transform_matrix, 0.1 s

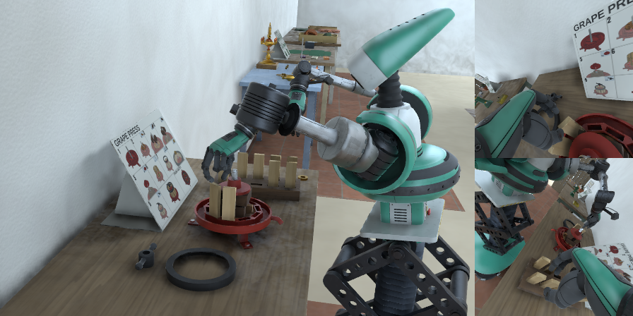R 397 -290 216, 0 -2 -100, -14 99 -2, 32, tips 15 24 124, 23 70 125, 6 70 125, -10 40 66, -21 39 60. L 469 185 187, 8 6 -99, -53 -84 -10, 29, tips 15 -25 124, 23 -69 125, 6 -69 125, -10 -40 67, -22 -39 60. Base. Camera -129 1407 697, 38 -87 -32, -91 -42 4
right matrix: -0.990 -0.144 -0.002 0.397 -0.144 0.989 -0.016 -0.290 0.004 -0.016 -1.000 0.216; gripper: 0.032; thumb: 0.015 0.024 0.124; index: 0.023 0.070 0.125; middle: 0.006 0.070 0.125; ring: -0.010 0.040 0.066; little: -0.021 0.039 0.060
left matrix: 0.842 -0.534 0.079 0.469 -0.539 -0.840 0.065 0.185 0.032 -0.097 -0.995 0.187; gripper: 0.029; thumb: 0.015 -0.025 0.124; index: 0.023 -0.069 0.125; middle: 0.006 -0.069 0.125; ring: -0.010 -0.040 0.067; little: -0.022 -0.039 0.060
base: 0.000 0.000 0.000

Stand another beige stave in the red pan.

right matrix: -0.971 -0.238 0.007 0.420 -0.238 0.971 -0.006 -0.230 -0.005 -0.008 -1.000 0.211; gripper: 0.030; thumb: 0.015 0.026 0.124; index: 0.023 0.068 0.125; middle: 0.006 0.068 0.125
left matrix: 0.699 -0.710 0.083 0.469 -0.714 -0.699 0.037 0.210 0.031 -0.085 -0.996 0.209; gripper: 0.028; index: 0.023 -0.068 0.125; ring: -0.010 -0.041 0.066; little: -0.021 -0.039 0.060
